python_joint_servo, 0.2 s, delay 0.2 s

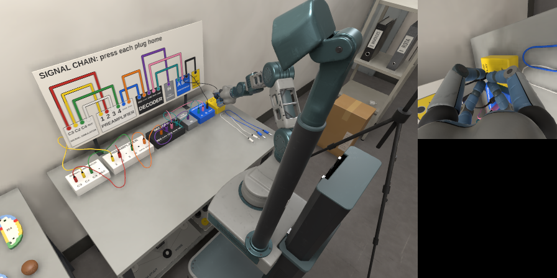R joints 89 -60 44 97 -14 -7 -148, 625 -388 89, 73 -14 -67, -33 79 -52, 12, tips 0 -18 156, 10 0 153, 0 13 154, -18 0 156. Torso joints 589. Base. Camera -173 575 965, 48 -54 -70, -71 -70 6
arm.servo_j([1.559, -1.054, 0.772, 1.687, -0.237, -0.123, -2.591])
arm.gripper.move(0.012)
arm.move_thumb(0.000, -0.018, 0.156)
arm.move_index(0.010, 0.000, 0.153)
arm.move_middle(0.000, 0.013, 0.154)
arm.move_ring(-0.018, 0.000, 0.156)
torso.move(0.589)
base.move(0.000, 0.000, 0.000)

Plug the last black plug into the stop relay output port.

arm.servo_j([1.555, -1.051, 0.782, 1.683, -0.236, -0.125, -2.590])
arm.gripper.move(0.000)
arm.move_thumb(0.000, -0.008, 0.151)
arm.move_index(0.002, 0.000, 0.148)
arm.move_middle(0.000, 0.004, 0.148)
arm.move_ring(-0.002, 0.000, 0.147)
